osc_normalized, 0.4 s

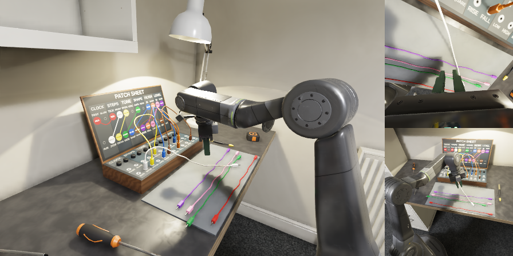R 617 -14 847, 3 -20 -98, 82 -56 14, 17. Camera 66 427 1183, 78 -52 -33, -54 -84 5

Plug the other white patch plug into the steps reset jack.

[-0.019, -0.445, -0.133, -0.477, 0.412, 0.237, 0.69]
